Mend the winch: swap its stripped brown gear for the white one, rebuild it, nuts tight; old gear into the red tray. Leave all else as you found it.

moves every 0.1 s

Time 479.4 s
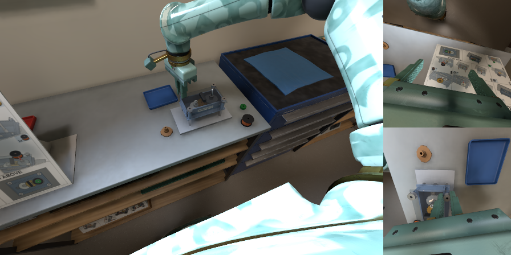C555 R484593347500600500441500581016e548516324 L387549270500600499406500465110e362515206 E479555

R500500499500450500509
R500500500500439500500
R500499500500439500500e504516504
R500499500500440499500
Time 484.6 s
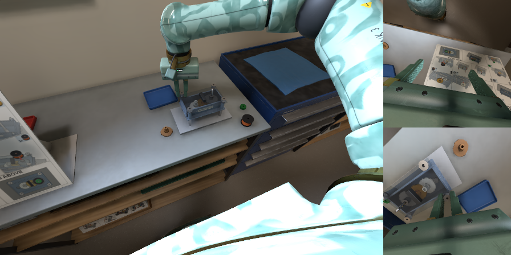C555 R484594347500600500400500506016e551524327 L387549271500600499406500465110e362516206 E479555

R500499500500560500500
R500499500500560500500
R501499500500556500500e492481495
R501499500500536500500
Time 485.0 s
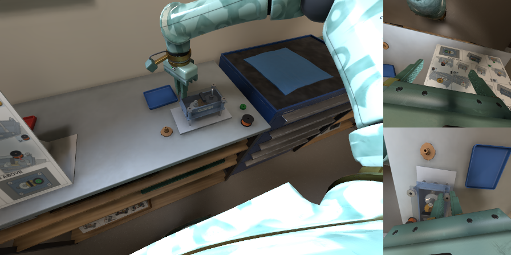C555 R484594347500600500437500578016e549516325 L387549271500600499406500465110e362515206 E479555

hold
hold
hold
R501499500500475500510
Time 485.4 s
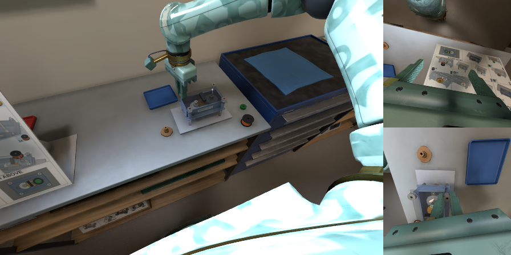C555 R484594347500600500438500578016e548515324 L387549271500600499406500465110e362515206 E479555

R501499500500450500509
R501499500500440500500
R501499500501440500500
R500499500501440500500
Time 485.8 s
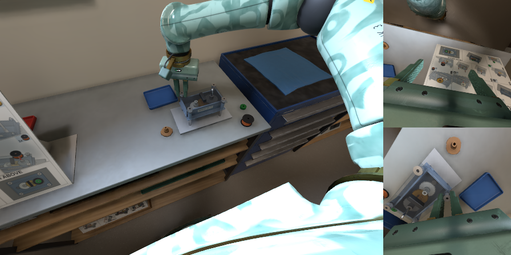C555 R484593347500600500400500503025e551522326 L387549271500600499406500465110e362515206 E479555

R500499500500440500500
R500500499500439500500
R500500499500440500500
R501500499500440499500
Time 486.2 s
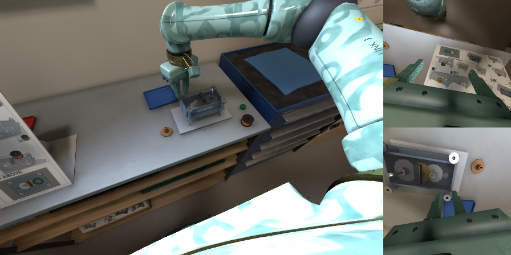C555 R484593347500600500435500424025e553530327 L387549271500600499406500465110e362516206 E479555

R501500500500440499500
R500500500500440500500
R500500500500440500500
R500500499500440500500
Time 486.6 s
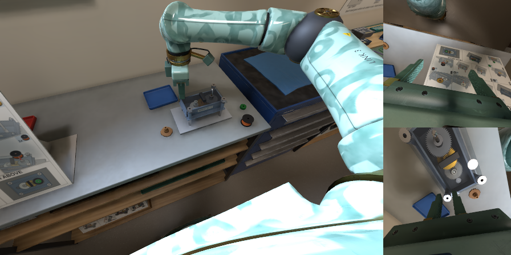C555 R484593348500600500519500402025e553537328 L387549271500600499406500465110e362515206 E479555

R500500499501440500500
R500500500501440500500
R500499500500440500500
R500499499500440500500
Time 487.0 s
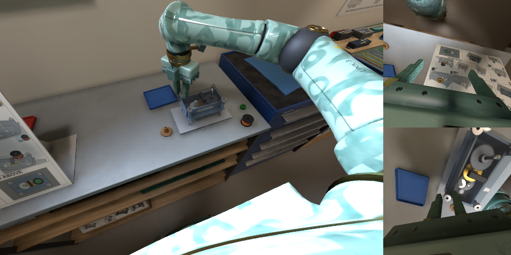C555 R484593348500600500588500453025e553543328 L387549271500600499406500465110e362516206 E479555

R500500499501440500500
R500500499501440500500
R500500500500440499500
R500500500500440499500
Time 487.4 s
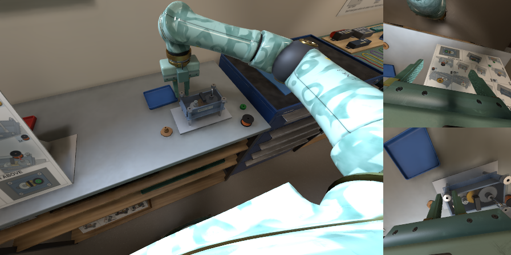C555 R484593348500600500596500529025e552550327 L387549271500600499406500465110e362516206 E479555

R500500499500440500500
R501499499501440501500
R501499500501440500500
R500500500500440500500
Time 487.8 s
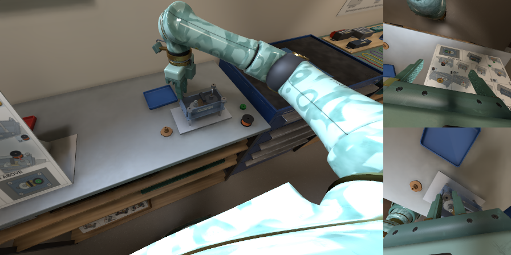C555 R484593348500600501527499596025e551556326 L387549271500600499406500465110e362516206 E479555

R500500499500444500500
R500500499500465500500
hold
hold
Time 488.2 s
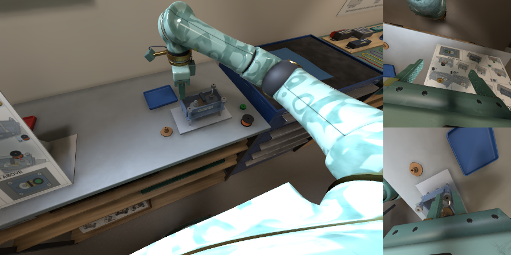C555 R484593348499600500485500599025e549560325 L387549271500600499406500465110e362516206 E479555

hold
R501499500501525500484
R501499500500549500500e504488503
R501499500500559500500
